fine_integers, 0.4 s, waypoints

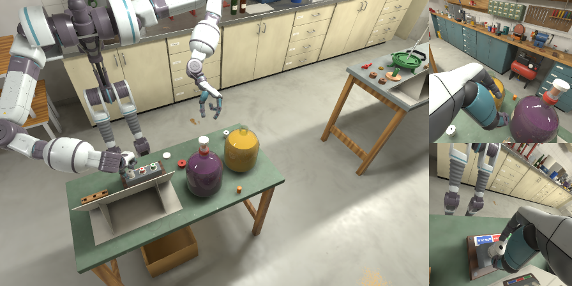R 541 -33 99, 2 1 -100, -78 63 -1, 22, tips 22 28 153, 22 88 155, 9 54 93. L 540 422 305, 53 -41 -75, -62 -79 -1, 23, tips 21 -27 154, 22 -88 155, 8 -54 93. Base. Camera 1442 -16 1185, -60 31 -74, 45 89 1
54056,-3281,9921,-13508,28145,16,2238,2177,2817,15330,2236,8775,15490,877,5414,9274,53988,42184,30534,25885,-9015,9916,2345,2114,-2743,15353,2226,-8811,15497,814,-5445,9289,0,0,0

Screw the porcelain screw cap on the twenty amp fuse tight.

53976,-3120,9929,-22085,22313,-37,2236,2169,2832,15330,2189,8745,15480,871,5353,9228,53967,42219,30507,25860,-9016,9919,2372,2101,-2757,15353,2225,-8840,15496,803,-5453,9307,9,-15,0
